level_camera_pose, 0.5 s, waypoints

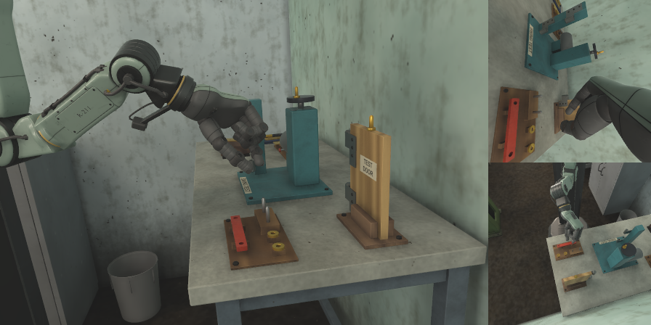R -1 183 651, 50 81 -32, 62 -8 78, 6, tips 20 38 149, 21 74 150, 8 53 90, -13 48 80. Camera 339, -2 27 96, 100 8 0
R500546413550581468562492578006t500500500i500500500m500500500r500500500

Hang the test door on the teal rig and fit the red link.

R500556428578563494513493599006t500501500m500499500
